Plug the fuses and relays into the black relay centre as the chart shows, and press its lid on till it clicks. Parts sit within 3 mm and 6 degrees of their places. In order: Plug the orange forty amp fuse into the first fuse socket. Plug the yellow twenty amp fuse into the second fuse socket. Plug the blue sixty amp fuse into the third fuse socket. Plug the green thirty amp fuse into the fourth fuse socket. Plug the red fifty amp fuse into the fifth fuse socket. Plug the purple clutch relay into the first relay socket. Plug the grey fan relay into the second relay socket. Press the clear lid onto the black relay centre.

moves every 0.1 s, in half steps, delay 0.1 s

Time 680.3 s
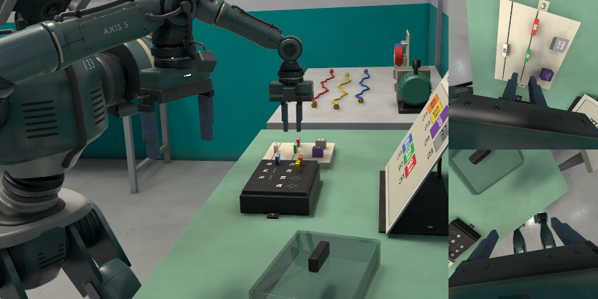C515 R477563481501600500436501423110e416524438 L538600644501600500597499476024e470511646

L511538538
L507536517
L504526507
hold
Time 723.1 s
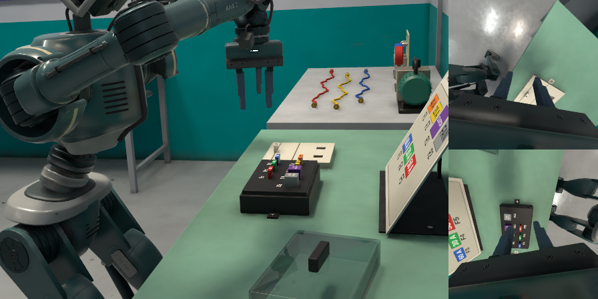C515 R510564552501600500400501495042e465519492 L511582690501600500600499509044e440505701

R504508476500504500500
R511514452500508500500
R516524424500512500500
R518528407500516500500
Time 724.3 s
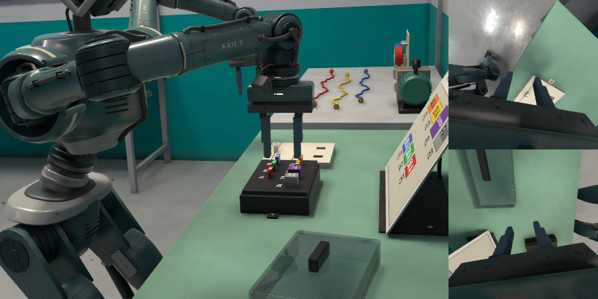C515 R520579502500600500403500525042e451532470 L511582690501600500600499509044e440505701

R521534394498518500500e489516488
R522534396500516500500e494516493
R521534400500516498500e503518497
R520540406500516500500e507524502
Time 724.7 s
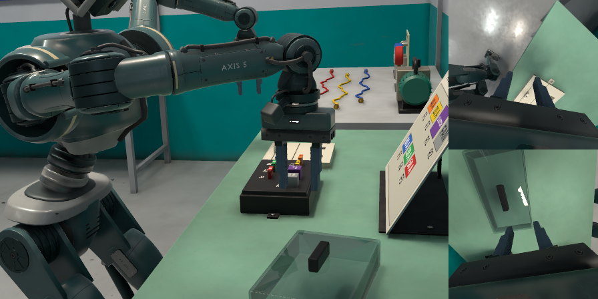C515 R524585482500600500406500535042e450534469 L511582690501600500600499509044e440505701

R517542426e512524505
R510544450e507520504
R506538476498500499500
R502526493
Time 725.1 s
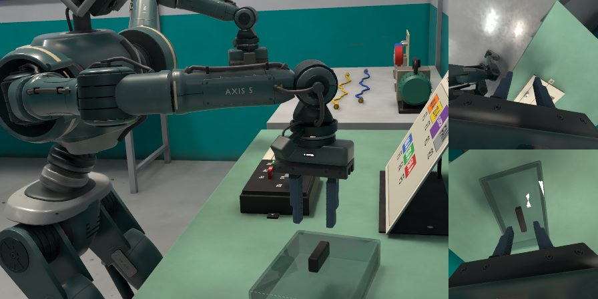C515 R527594466499600501409499542042e452539469 L511582690501600500600499509044e440505701

R500514500
hold
hold
hold
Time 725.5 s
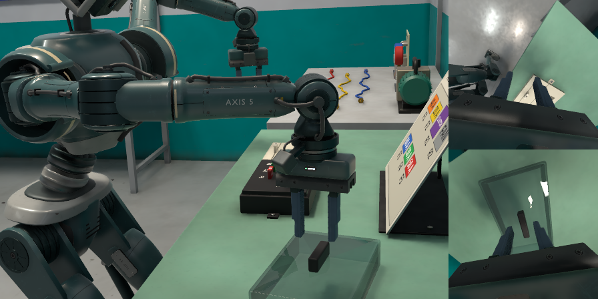C515 R528598465500600500409500542042e452541469 L511582690500600500600499509044e440505701

hold
R506514509
R510530514500498500500
R509544512
R503546505
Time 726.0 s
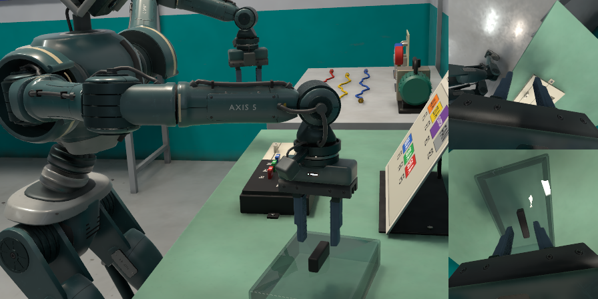C515 R529601467500600500409500541042e453542470 L511582690500600500600500509044e440505701

R500538502
R500526502
R500512500
hold
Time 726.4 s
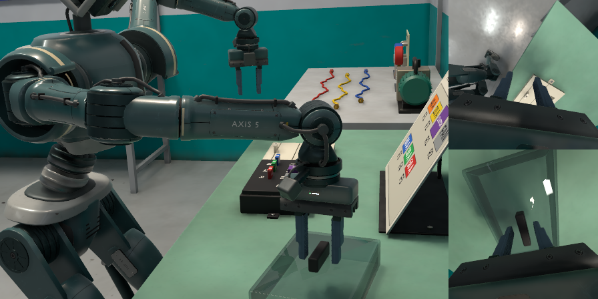C515 R529608468500600500409500541042e454546470 L511582690500600500600499509044e440505701

hold
R500500500500500500460
R500500500500500500460
R500500500500500500460
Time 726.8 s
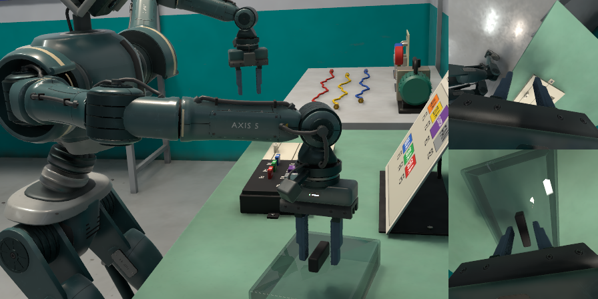C515 R529609468500600500409500541031e454546470 L511582690500600500600499509044e440505701

hold
hold
hold
R500496500
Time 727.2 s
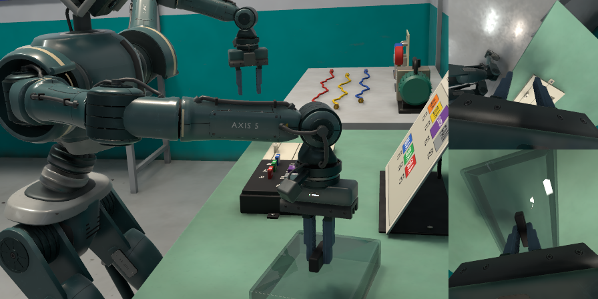C515 R529609468500600500409500541015e454546470 L511582690500600500600499509044e440505701

R500474500
R498446507
R486426526
R473422548500498500500e473454484
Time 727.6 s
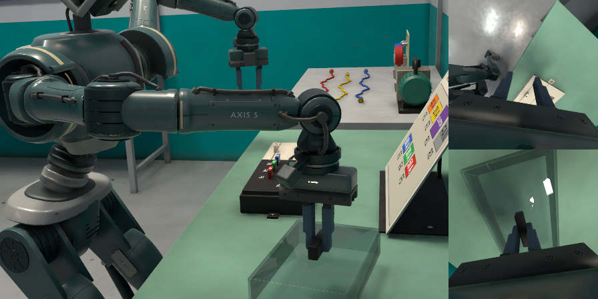C515 R529602469500600500409500541015e453544470 L511582690500600500600500509044e440505701

R461432569
R455448583500496502500
R453460594500494502500
R460466598502494501500
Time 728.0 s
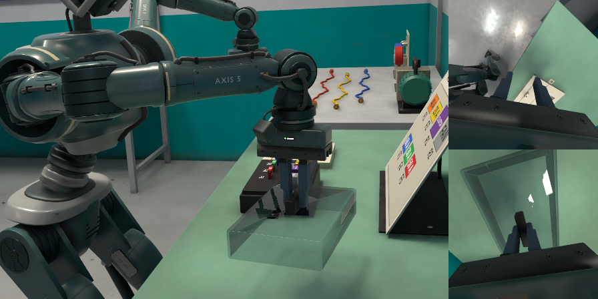C515 R520589483500600499408500539015e447536466 L511582690500600500600500509044e440505701

R472472604502494501500
R485480607500494500500e524482521
R499490612500494500500e539482534
R509494611500494500500e547488542
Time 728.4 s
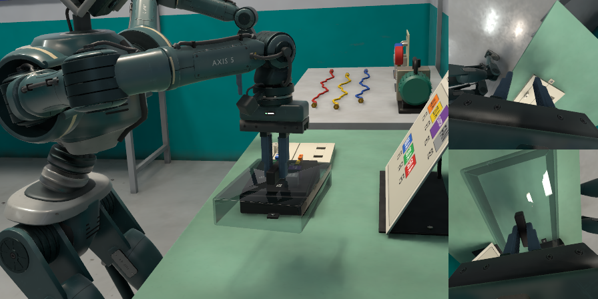C515 R515584505500600499406500535015e448533468 L511582690500600500600499509044e440505701

R513498612500494500500e554492551
R515500610500494500500e553492555
R515498612502494500500e552492561
R515498610502494500500e554494569
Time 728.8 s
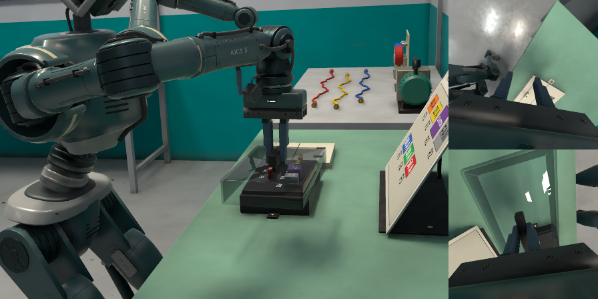C515 R518584528500600499405500531015e459530478 L511581690500600500600499509044e440505701

R515500610500494500500e551496574
R517500609500494500500e548496579
R517500611500494500500e543500582
R515498610502494500500e537500584
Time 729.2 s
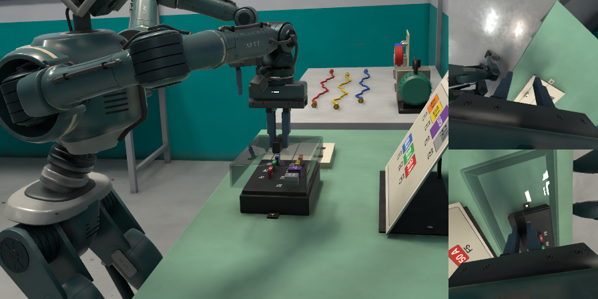C515 R521584554499600500404500527015e472529497 L511582690501600500600499509044e440504701

R514498606e531500585
R513500596e524498583
R511512578500500498500e519508569
R508524556e514516550
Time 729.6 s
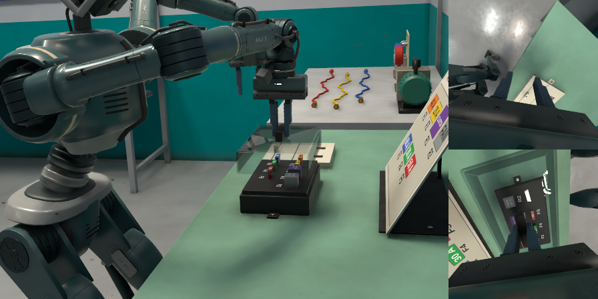C515 R524584572499600500403499525015e477529511 L511582690500600500600499509044e440505701

R505528528e508516525
R502524508
R500514500
hold
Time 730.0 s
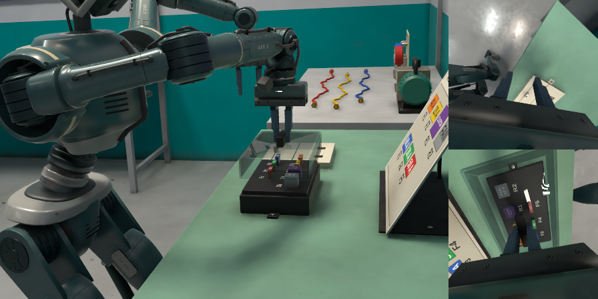C515 R524589578500600500403500525015e479532518 L511582690500600500600500509044e440505701

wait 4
R499512502500498500500
R497524503
R495528503500498500500
R497522503
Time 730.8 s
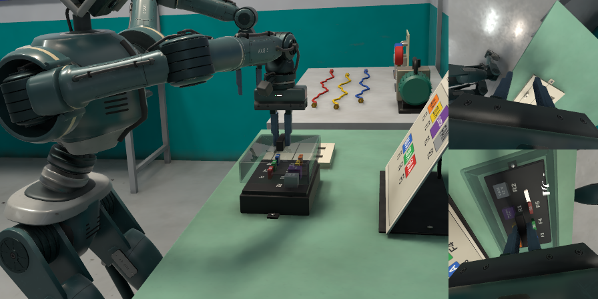C515 R524592578500600500403500524015e479534518 L511582690501600500600499509044e440505701

R498518500
R500516500
R502516500
R500516500
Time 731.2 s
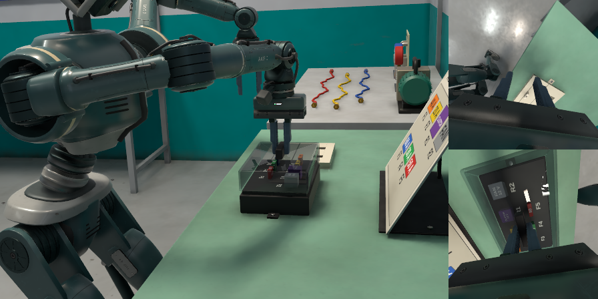C515 R524596578500600500403500524015e479536517 L511582690500600500600499509044e440505701

R500518500
R500520500
R500528500
R500536500
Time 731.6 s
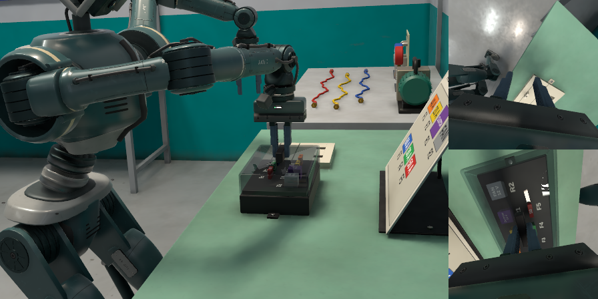C515 R524598578500600500403500524015e479537517 L511581690501600500600499509044e440505701

R500542500
R500546500
R500546500
R500544500
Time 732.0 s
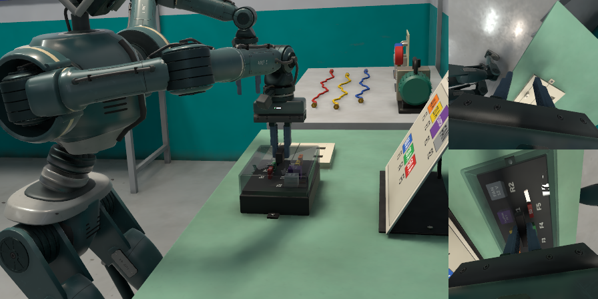C515 R524598578501600500403501524015e479538517 L510581690501600500600499509044e440505701

R500534500
R500520500
R500510500
R500502500e501492504
R500500500
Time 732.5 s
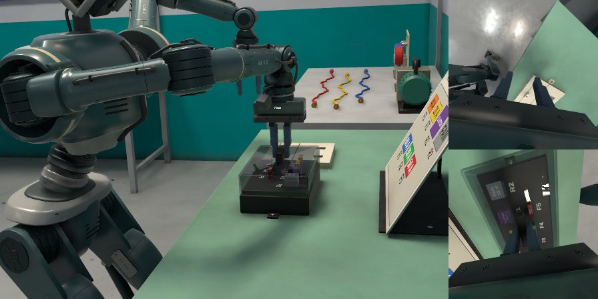C515 R524598578501600500403501524015e479538517 L511582690501600500600499509044e440505701

hold
R500498500
hold
R500500500500500502515
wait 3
